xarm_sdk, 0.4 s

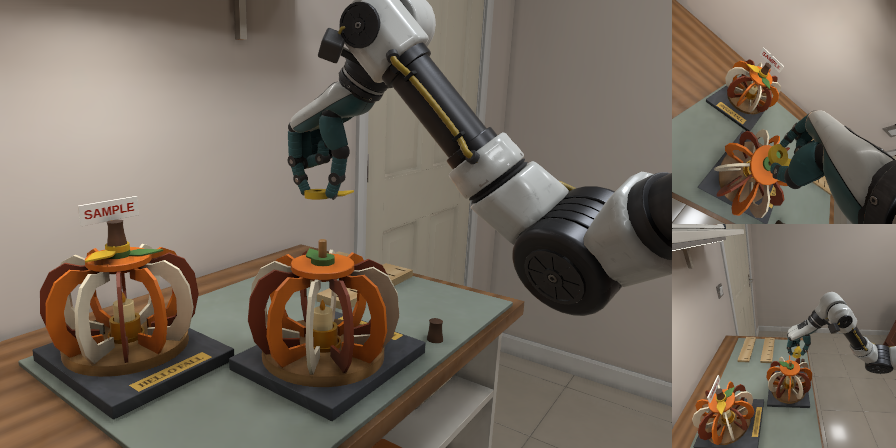R 549 -405 293, 0 0 -100, 99 -10 0, 16, tips 15 24 124, 15 68 126, 7 44 65, -10 42 58, -21 41 53. Base. Camera 185 181 422, 48 -84 -25, -87 -50 1
arm.set_servo_cartesian([549.1, -404.7, 293.4, 180.0, 0.2, 84.1])
arm.set_gripper_position(146)
arm.move_thumb(15.1, 24.2, 124.3)
arm.move_index(14.5, 67.5, 126.1)
arm.move_middle(6.5, 43.8, 65.2)
arm.move_ring(-9.8, 41.7, 58.3)
arm.move_little(-21.4, 41.3, 52.7)
base.move(0.0, 0.0, 0.0)

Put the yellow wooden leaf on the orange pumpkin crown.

arm.set_servo_cartesian([548.7, -409.4, 292.0, 180.0, -0.1, 84.1])
arm.set_gripper_position(11)
arm.move_thumb(15.0, 32.3, 123.0)
arm.move_index(15.6, 58.6, 124.3)
arm.move_middle(6.4, 43.9, 66.1)
arm.move_ring(-10.1, 41.0, 59.0)
arm.move_little(-21.0, 41.3, 52.5)
base.move(-0.2, -1.1, 0.0)
